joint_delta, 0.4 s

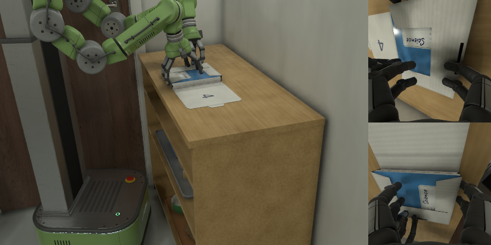R joints -23 -15 46 89 137 138 -48, 437 -2 39, 12 22 -97, -91 -36 -19, 115, tips 19 -65 147, 18 66 146, -18 66 146, -18 -65 146. L joints -1 -24 61 76 158 127 75, 477 92 43, 15 -39 -91, -33 85 -42, 51, tips 18 34 133, 18 -33 133, -18 -33 133, -18 34 133. Torso joints 648. Base. Camera 591 -1445 545, -10 89 -44, 99 9 -5

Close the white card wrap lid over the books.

R500494503506499502500483t500501500i500492502m500496501r500500500 L502500495500508494502501t500500500i500500500m500500500r500501500 B500500500
